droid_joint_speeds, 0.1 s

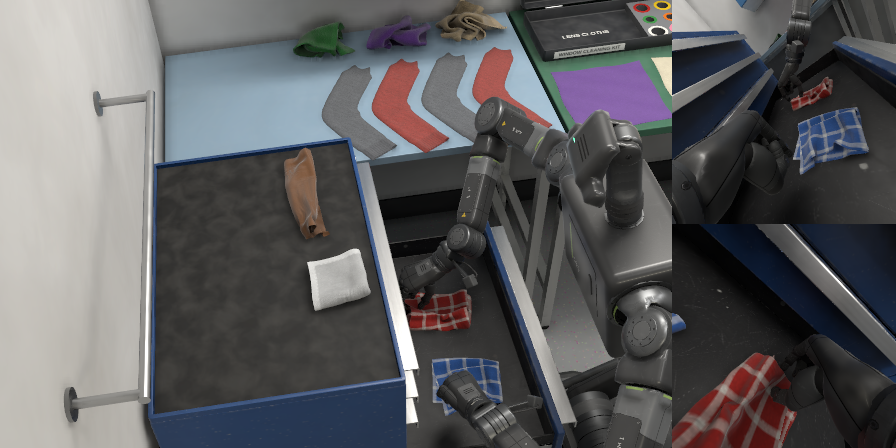R joints 43 70 -85 121 -12 -48 93, 393 -276 599, 16 1 -99, 98 9 16, 16, tips 15 25 125, 15 68 126, 7 43 74, -10 40 66, -21 39 59. L joints 54 52 -87 118 58 -17 -11, 349 33 654, 9 -36 -93, -25 89 -37, 0, tips 21 -44 81, 17 -47 124, 6 -44 74, -10 -40 66, -22 -39 60. Torso joints 174. Base. Camera 649 1051 2286, -5 -70 -72, -99 13 -6

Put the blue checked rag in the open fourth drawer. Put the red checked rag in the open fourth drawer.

[-0.08, -0.03, 0.05, -0.01, -0.27, -0.06, 0.14, 0.83, 0.000, 0.000, 0.000, 0.000, 0.000, 0.000, 0.000, 0.000, 0.000, 0.000, 0.000, 0.000, 0.000, 0.000, 0.000, 0.00, 0.00, 0.00, 0.00, 0.00, 0.00, 0.00, 1.00, 0.000, 0.000, 0.000, 0.000, 0.000, 0.000, 0.000, 0.000, 0.000, 0.000, 0.000, 0.000, 0.000, 0.000, 0.000, 0.000, 0.000, 0.000, 0.00]
